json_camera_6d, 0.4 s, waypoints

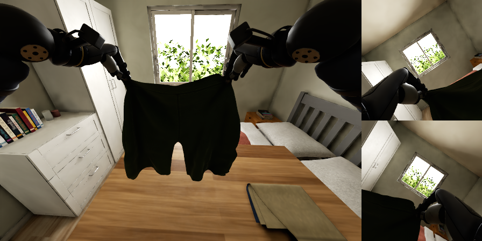R 150 -136 381, -12 40 91, -3 -91 40, 0, tips 16 41 126, 22 53 126, 8 52 126, -12 47 121, -28 49 109. L -182 -144 398, 20 42 89, -12 91 -40, 0, tips 14 -44 124, 22 -51 126, 3 -49 125, -13 -47 122, -28 -49 109. Base. Head 3 29. Camera 667, 0 -88 -48
{"right": {"position": [0.150, -0.136, 0.381], "rotation": [-0.992, -0.023, -0.126, -0.030, -0.914, 0.404], "gripper": 0.000, "thumb": [0.016, 0.041, 0.126], "index": [0.022, 0.053, 0.126], "middle": [0.008, 0.052, 0.126], "ring": [-0.012, 0.047, 0.121], "little": [-0.028, 0.049, 0.109]}, "left": {"position": [-0.182, -0.144, 0.398], "rotation": [0.973, 0.029, -0.230, -0.122, 0.907, -0.402], "gripper": 0.000, "thumb": [0.014, -0.044, 0.124], "index": [0.022, -0.051, 0.126], "middle": [0.003, -0.049, 0.125], "ring": [-0.013, -0.047, 0.122], "little": [-0.028, -0.049, 0.109]}, "base": [0.000, 0.000, 0.000], "head": [0.051, 0.500]}

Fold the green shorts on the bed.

{"right": {"position": [0.157, -0.129, 0.385], "rotation": [-0.992, -0.023, -0.125, -0.030, -0.914, 0.404], "gripper": 0.000, "thumb": [0.021, 0.084, 0.100], "index": [0.019, 0.026, 0.113], "middle": [0.005, 0.038, 0.119], "ring": [-0.012, 0.047, 0.122], "little": [-0.027, 0.049, 0.109]}, "left": {"position": [-0.178, -0.137, 0.402], "rotation": [0.973, 0.030, -0.230, -0.122, 0.908, -0.401], "gripper": 0.000, "thumb": [0.021, -0.082, 0.101], "index": [0.018, -0.026, 0.113], "middle": [0.005, -0.040, 0.120], "ring": [-0.013, -0.047, 0.122], "little": [-0.028, -0.049, 0.109]}, "base": [0.000, 0.000, 0.000], "head": [0.051, 0.501]}
